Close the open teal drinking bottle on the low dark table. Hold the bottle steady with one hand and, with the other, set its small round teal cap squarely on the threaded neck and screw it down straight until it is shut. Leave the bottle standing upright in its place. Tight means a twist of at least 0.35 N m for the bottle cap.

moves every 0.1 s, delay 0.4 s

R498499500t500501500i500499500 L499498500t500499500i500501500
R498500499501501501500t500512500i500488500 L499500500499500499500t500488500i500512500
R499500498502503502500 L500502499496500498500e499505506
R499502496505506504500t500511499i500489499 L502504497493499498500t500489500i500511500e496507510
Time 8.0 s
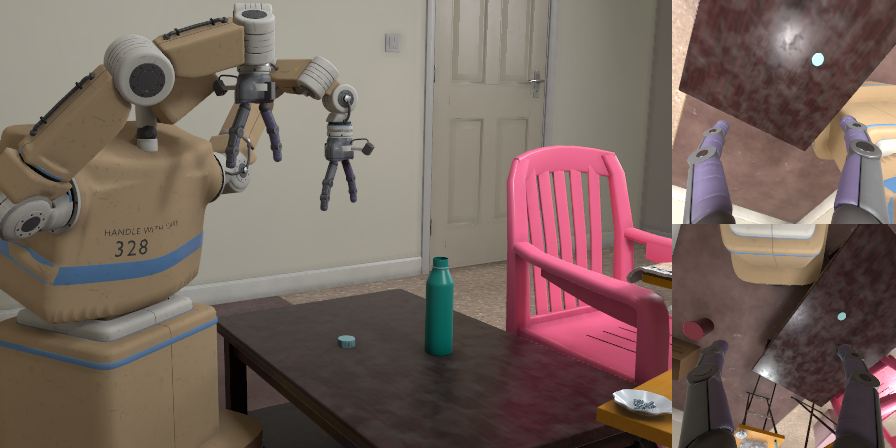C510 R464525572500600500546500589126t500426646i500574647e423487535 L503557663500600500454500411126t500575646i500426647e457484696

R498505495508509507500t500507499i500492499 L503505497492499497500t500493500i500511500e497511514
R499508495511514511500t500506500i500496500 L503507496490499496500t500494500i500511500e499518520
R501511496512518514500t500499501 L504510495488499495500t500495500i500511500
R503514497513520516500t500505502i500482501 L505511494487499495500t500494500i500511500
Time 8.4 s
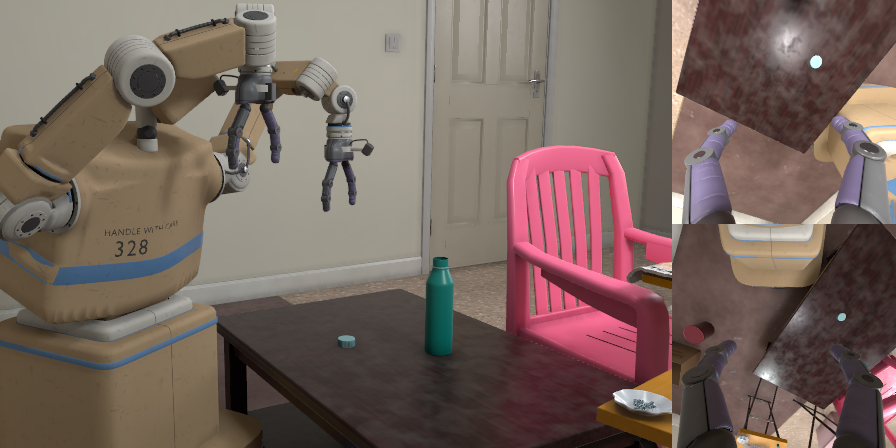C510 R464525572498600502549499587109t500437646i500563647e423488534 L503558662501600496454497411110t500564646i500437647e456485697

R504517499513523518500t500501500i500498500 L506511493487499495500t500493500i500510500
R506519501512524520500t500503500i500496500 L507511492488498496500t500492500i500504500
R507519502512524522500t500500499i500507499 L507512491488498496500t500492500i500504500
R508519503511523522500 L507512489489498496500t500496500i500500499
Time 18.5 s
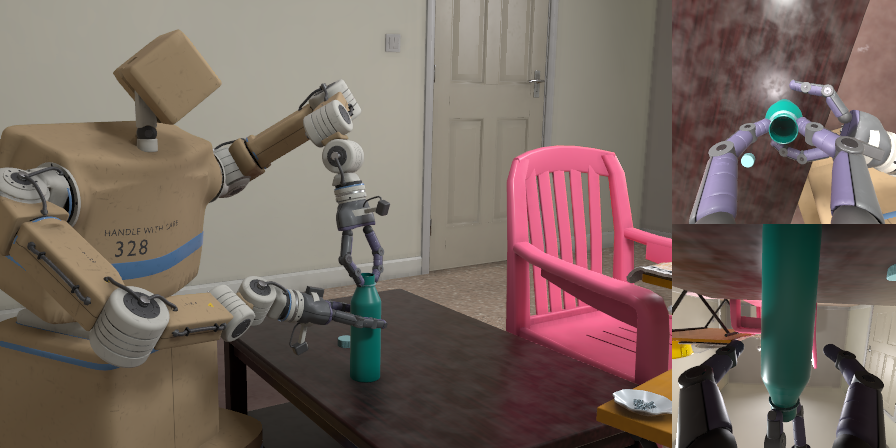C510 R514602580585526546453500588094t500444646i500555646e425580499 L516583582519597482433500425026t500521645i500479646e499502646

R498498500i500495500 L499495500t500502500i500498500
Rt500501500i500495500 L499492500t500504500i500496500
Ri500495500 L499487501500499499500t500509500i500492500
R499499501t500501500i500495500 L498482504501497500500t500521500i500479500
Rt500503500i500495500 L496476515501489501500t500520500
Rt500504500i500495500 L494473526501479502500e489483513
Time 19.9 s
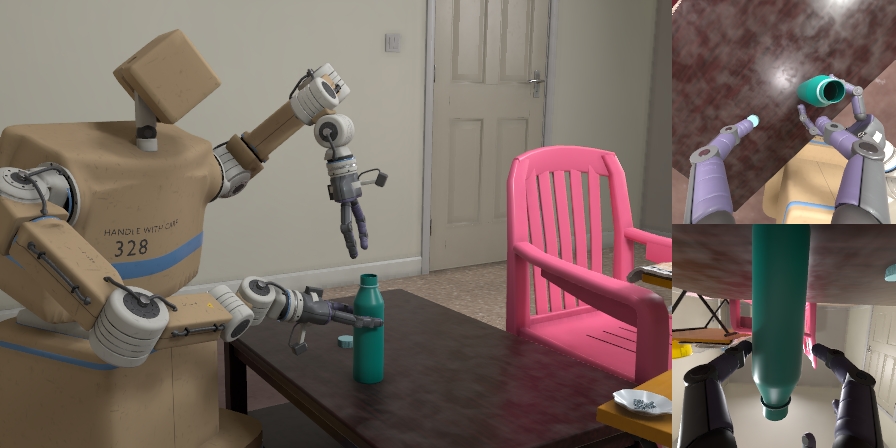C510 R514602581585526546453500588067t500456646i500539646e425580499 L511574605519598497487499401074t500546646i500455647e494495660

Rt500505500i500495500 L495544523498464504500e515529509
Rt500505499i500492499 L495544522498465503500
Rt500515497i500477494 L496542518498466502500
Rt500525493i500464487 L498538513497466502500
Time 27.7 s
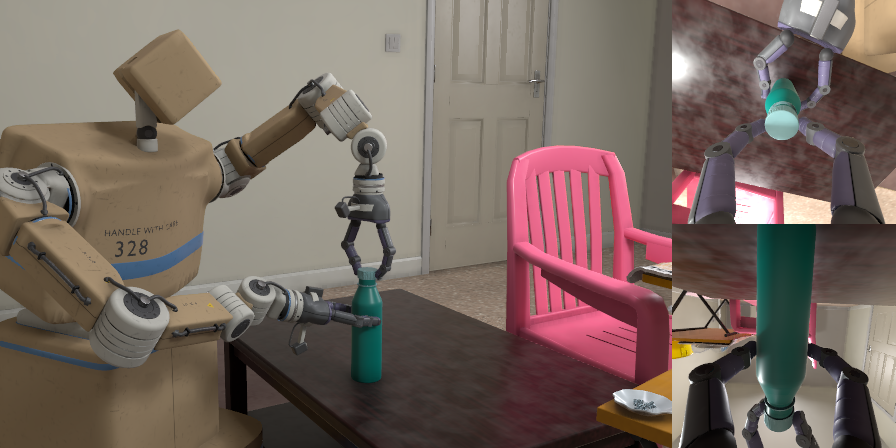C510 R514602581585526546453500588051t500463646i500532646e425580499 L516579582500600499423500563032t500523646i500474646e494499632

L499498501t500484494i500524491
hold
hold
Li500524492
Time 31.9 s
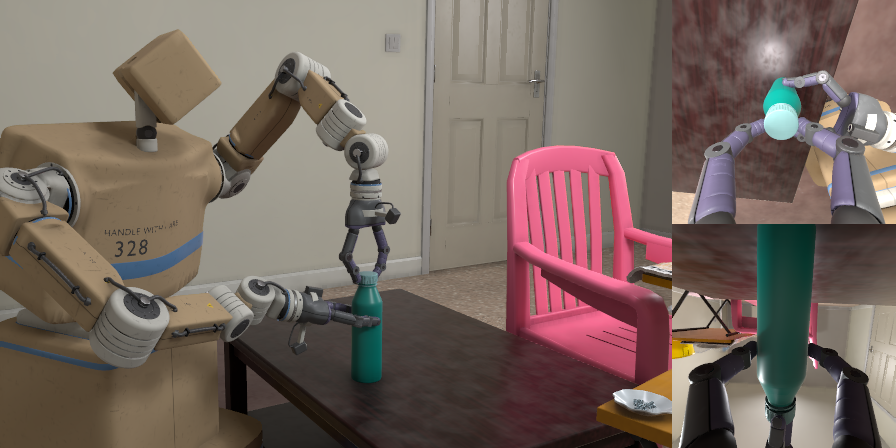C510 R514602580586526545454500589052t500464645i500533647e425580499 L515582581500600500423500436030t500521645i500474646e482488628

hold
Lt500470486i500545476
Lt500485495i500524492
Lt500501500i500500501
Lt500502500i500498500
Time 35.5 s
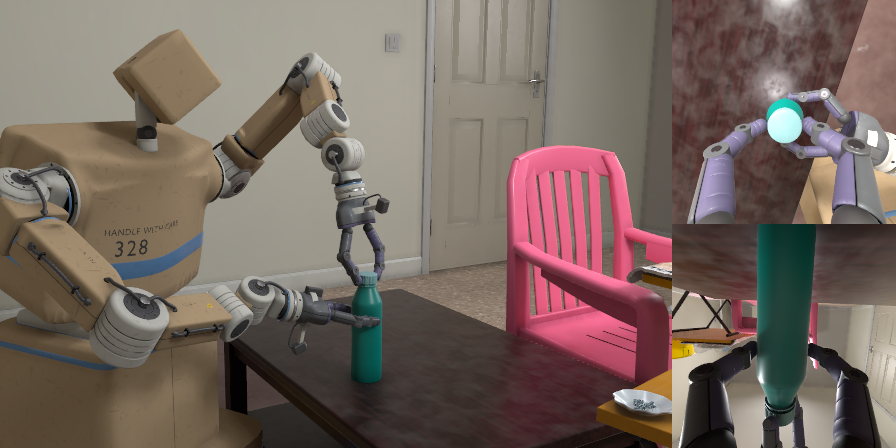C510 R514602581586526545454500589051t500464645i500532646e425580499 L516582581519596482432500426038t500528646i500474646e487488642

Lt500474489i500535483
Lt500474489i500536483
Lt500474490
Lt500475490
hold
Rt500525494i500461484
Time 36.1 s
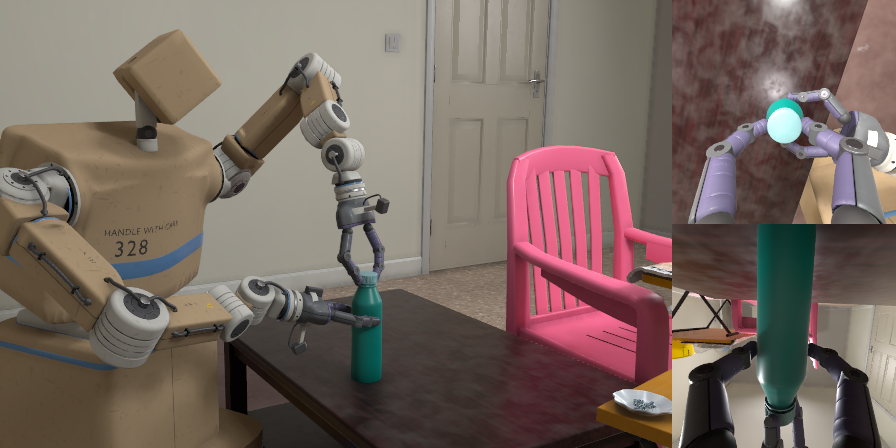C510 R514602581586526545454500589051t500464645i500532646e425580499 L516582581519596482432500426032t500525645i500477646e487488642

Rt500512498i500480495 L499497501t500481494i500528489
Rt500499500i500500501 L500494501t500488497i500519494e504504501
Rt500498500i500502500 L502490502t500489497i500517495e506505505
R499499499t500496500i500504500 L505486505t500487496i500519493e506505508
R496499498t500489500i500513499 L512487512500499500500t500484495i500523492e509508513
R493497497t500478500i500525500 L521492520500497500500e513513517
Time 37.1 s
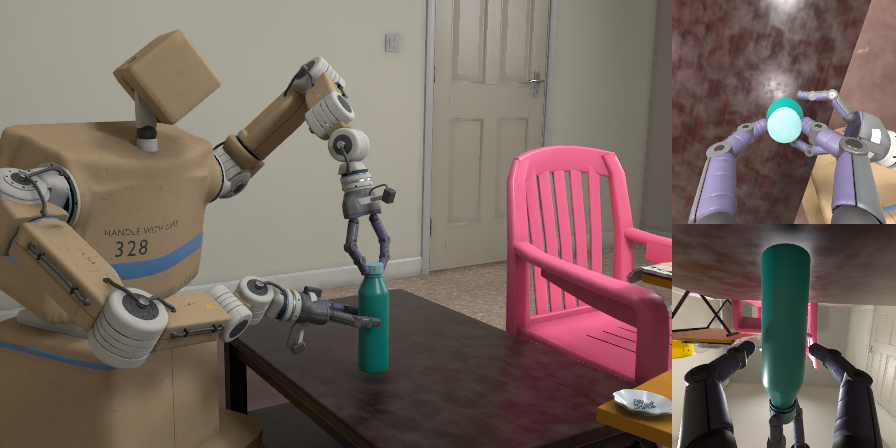C510 R513602580586526545454500589078t500451646i500545647e424580498 L521577587519597482434500425033t500526646i500476646e491491650

R478496489 L534500531501491500500t500474489i500536482
R479495489 L534499531501490500500t500475490
R483495491 L531498529500490499500
R488497494 L528498526500491499500
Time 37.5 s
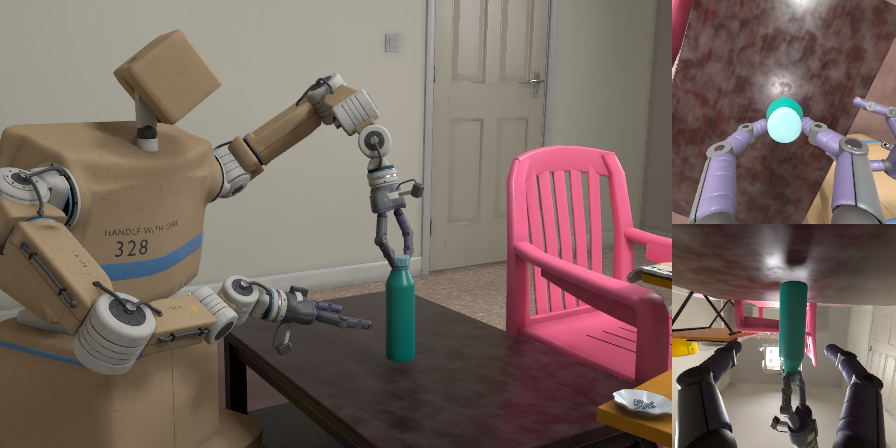C510 R505601576586526545454500589099t500442646i500557647e420581492 L536577600521597485444500417032t500525645i500476646e498500659

R493498497 L523500522500491499500
L519502518501491499500
L513504512501491499500
L506507505500491499500
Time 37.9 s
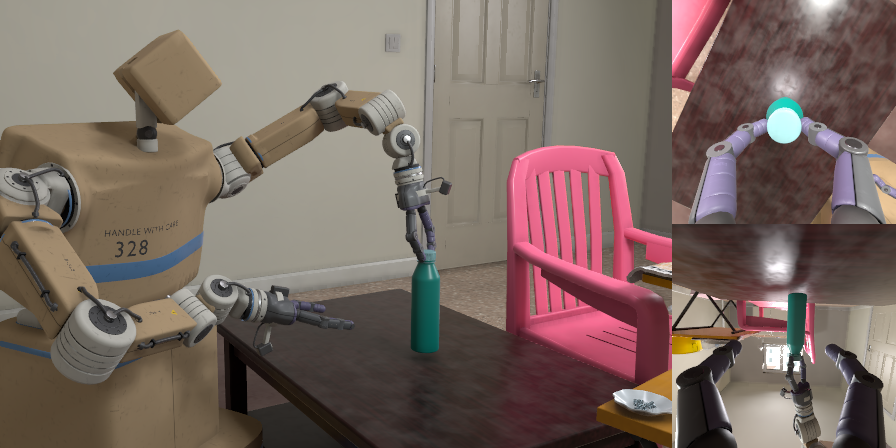C510 R498599572586526545454500589099t500442646i500558647e415582487 L550577613523597488456499410032t500525645i500477646e499503662

L500508501500493499500
L499506500
L498502499500499500500
L498499499500499500500
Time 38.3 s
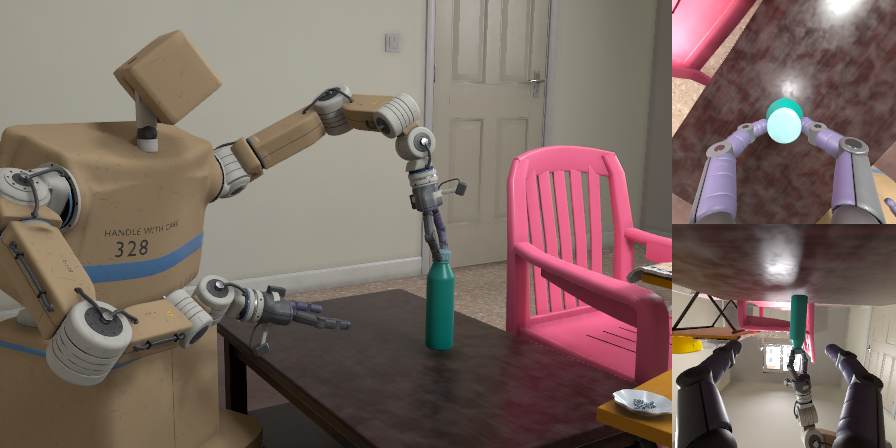C510 R497599572586526545454500589099t500442646i500558647e415582486 L556579619524597491467500406032t500525645i500477646e500504662

hold
hold
Lt500476490i500534484
Lt500488496i500518494
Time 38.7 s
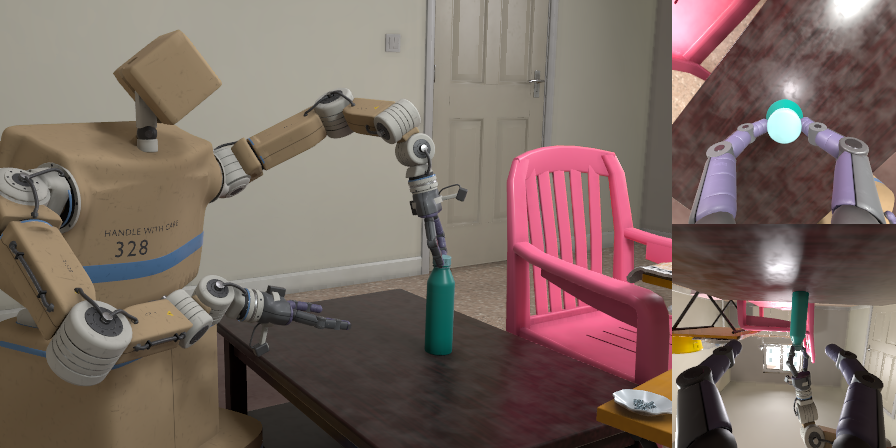C510 R497599572586526545454500589099t500442646i500558647e415582486 L556582619525597493472500404031t500525645i500477646e501506662

L499498500t500501500i500500501
L499496500t500502500i500498500
L499494500t500504500i500496500
L499490500t500511500i500488499
L499485500t500517500i500482500
L498479500t500512500i500486500
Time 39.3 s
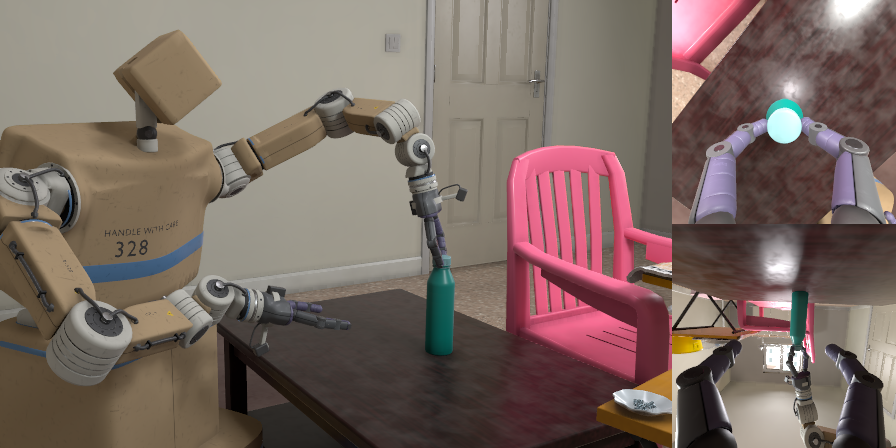C510 R497599572586526545454500589099t500442646i500558647e415582486 L556582619525597493472500404035t500527646i500475647e501506662

L498474500
L499474499i500498500
L499477500
L499483500
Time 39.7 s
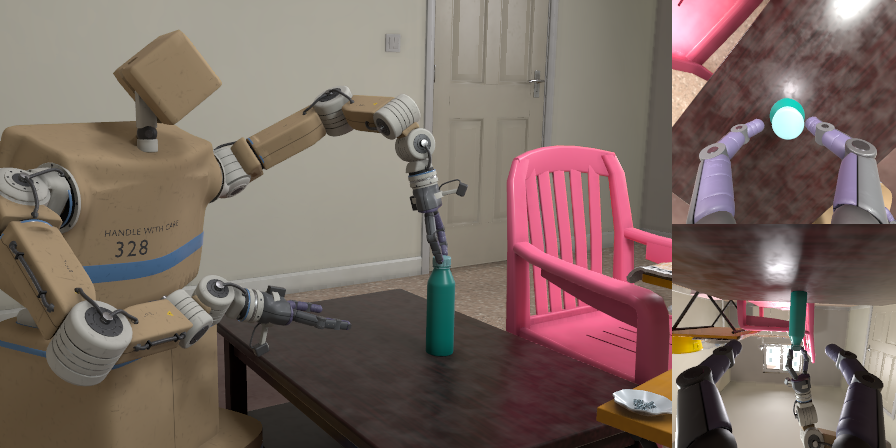C510 R497599572586526545454500589099t500442646i500558647e415582486 L557578619525597493472500404055t500537646i500465646e500504661

L499488500
hold
hold
hold
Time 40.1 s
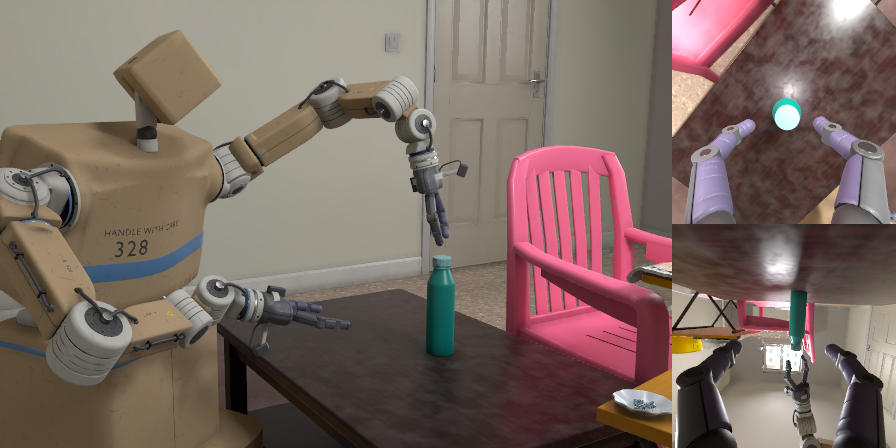C510 R497599572586526545454500589099t500442646i500558647e415582486 L556568619525597493472500404068t500543646i500458646e497500659

hold
hold
hold
hold
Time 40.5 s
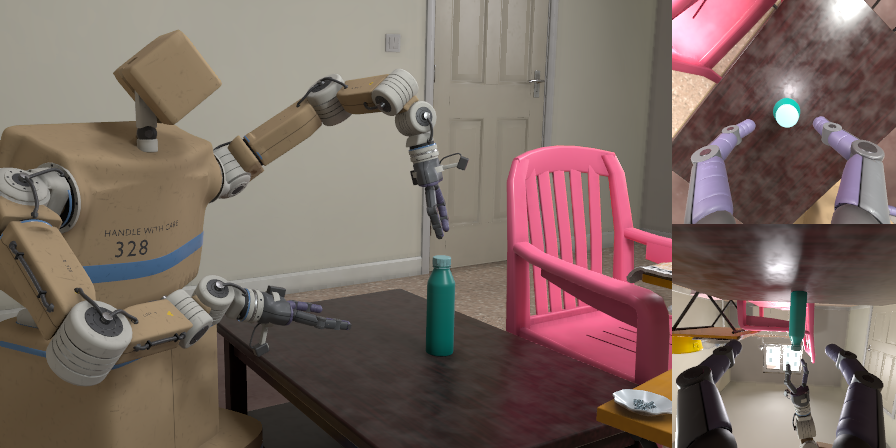C510 R497599572586526545454500589099t500442646i500558647e415582486 L557566619525597493472500404068t500543646i500458646e497499658

hold
hold
hold
hold
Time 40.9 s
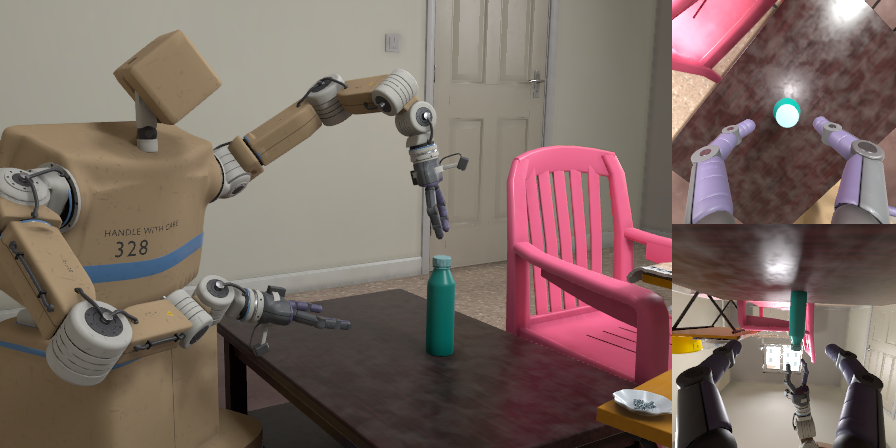C510 R497599572586526545454500589099t500442646i500558647e415582486 L557566619525597493472500404068t500543646i500458646e497499658

hold
hold
hold
hold
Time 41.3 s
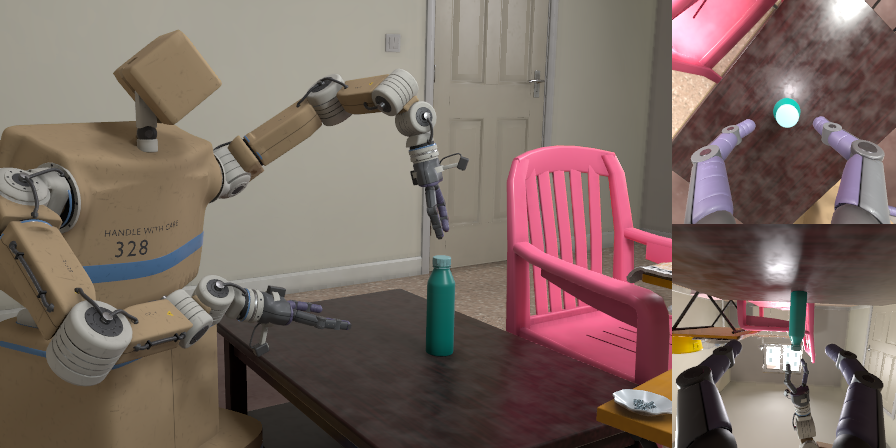C510 R497599572586526545454500589099t500442646i500558647e415582486 L557566619525597493472500404068t500543646i500458646e497499658

done
